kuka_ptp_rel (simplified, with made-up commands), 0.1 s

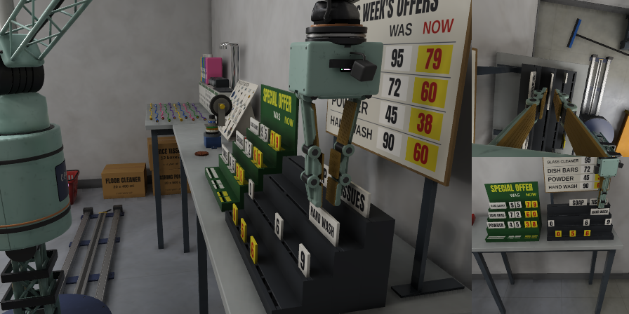R joints 47 55 61 0 64 -137, 709 -730 1020, 0 1 -100, -100 1 0, 20. Torso joints 166. Camera 430 -1290 1245, 21 94 -26, 98 -22 0

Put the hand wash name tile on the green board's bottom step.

; hold
